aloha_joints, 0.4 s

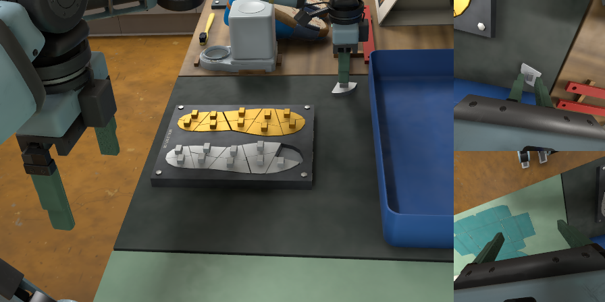R joints 145 36 -82 108 -63 105 -103, 424 -145 299, 0 0 -100, 0 100 0, 110. L joints 119 41 -99 31 98 -84 -5, 637 536 44, 0 -1 -100, -11 99 -1, 23. Torso joints 360. Base. Camera 715 -589 695, -23 77 -60, 97 23 -9
[2.074, 0.721, -1.720, 0.532, 1.712, -1.468, -0.087, 0.21, 2.536, 0.631, -1.426, 1.881, -1.100, 1.829, -1.803, 1.00, 0.360, 0.000, 0.000, 0.000]

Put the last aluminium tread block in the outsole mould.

[2.070, 0.705, -1.721, 0.503, 1.707, -1.467, -0.094, 0.21, 2.535, 0.630, -1.426, 1.881, -1.100, 1.828, -1.803, 1.00, 0.360, 0.000, 0.000, 0.000]
